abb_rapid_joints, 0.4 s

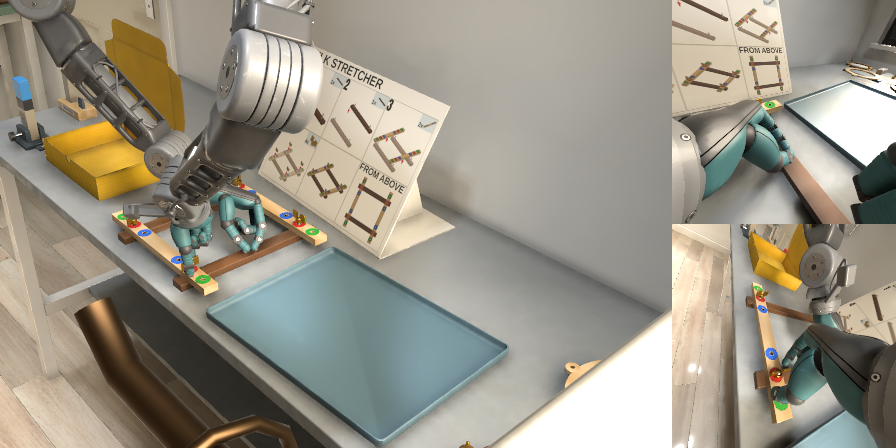R joints -38 49 -68 104 109 24 -115, -81 -118 851, 1 0 -100, 44 90 0, 23, tips 15 21 124, 15 75 126, 7 43 74, -10 40 66. L joints -45 3 -33 81 -36 8 58, 43 -89 824, -11 -62 -78, -98 18 -1, 0, tips 19 -39 122, 17 -54 122, 7 -43 73, -10 -41 65. Torso joints 688. Base. Camera -464 -1223 1599, 45 74 -51, 85 -52 0
T_ROB_R: MoveAbsJ [-37.5,48.8,-68.0,104.4,109.3,24.1,-115.3], vmax, fine, tool0;
T_ROB_R: g_MoveTo 23.0;
T_ROB_R: Set_thumb [14.9,21.2,124.3];
T_ROB_R: Set_index [15.2,75.1,125.9];
T_ROB_R: Set_middle [6.6,43.2,74.0];
T_ROB_R: Set_ring [-10.0,40.0,65.8];
T_ROB_L: MoveAbsJ [-45.2,2.6,-33.2,81.1,-36.1,7.5,57.8], vmax, fine, tool0;
T_ROB_L: g_MoveTo 0.0;
T_ROB_L: Set_thumb [18.9,-39.5,121.9];
T_ROB_L: Set_index [17.2,-54.1,122.4];
T_ROB_L: Set_middle [6.6,-43.5,72.7];
T_ROB_L: Set_ring [-9.9,-40.7,65.0];
Set_torso [688.2];
Set_base [0.0,0.0,0.0];

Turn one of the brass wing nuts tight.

T_ROB_R: MoveAbsJ [-34.8,50.0,-70.2,105.3,115.0,22.3,-122.7], vmax, fine, tool0;
T_ROB_R: g_MoveTo 22.2;
T_ROB_R: Set_thumb [15.2,20.4,124.2];
T_ROB_R: Set_index [15.2,72.7,124.9];
T_ROB_R: Set_middle [6.6,43.2,74.1];
T_ROB_R: Set_ring [-10.0,40.5,65.8];
T_ROB_L: MoveAbsJ [-44.8,1.7,-32.4,79.1,-36.4,7.8,57.1], vmax, fine, tool0;
T_ROB_L: g_MoveTo 7.0;
T_ROB_L: Set_thumb [14.7,-31.3,124.1];
T_ROB_L: Set_index [15.4,-62.4,125.3];
T_ROB_L: Set_middle [6.6,-43.5,72.8];
T_ROB_L: Set_ring [-9.9,-40.7,65.1];
Set_torso [687.3];
Set_base [-0.1,0.0,0.0];
